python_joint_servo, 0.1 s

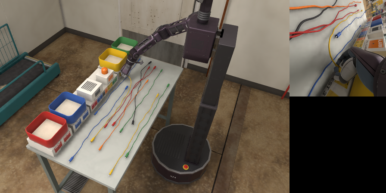R joints 54 20 -92 60 67 -31 -48, 543 -52 27, 34 -26 -90, 10 96 -24, 1, tips 15 27 90, 16 44 91, 5 37 62, -9 34 55, -18 33 50. Torso joints 839. Base. Camera -38 1313 1262, 21 -68 -70, -94 -33 4
arm.servo_j([0.934, 0.352, -1.600, 1.041, 1.163, -0.547, -0.841])
arm.gripper.move(0.001)
arm.move_thumb(0.015, 0.027, 0.090)
arm.move_index(0.016, 0.044, 0.091)
arm.move_middle(0.005, 0.037, 0.062)
arm.move_ring(-0.009, 0.034, 0.055)
arm.move_little(-0.018, 0.033, 0.050)
torso.move(0.839)
base.move(0.000, 0.000, 0.000)

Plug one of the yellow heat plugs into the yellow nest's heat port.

arm.servo_j([0.939, 0.336, -1.592, 0.992, 1.207, -0.537, -0.900])
arm.gripper.move(0.000)
arm.move_thumb(0.016, 0.041, 0.083)
arm.move_index(0.018, 0.034, 0.083)
arm.move_middle(0.005, 0.037, 0.059)
arm.move_ring(-0.009, 0.034, 0.053)
arm.move_little(-0.017, 0.033, 0.048)
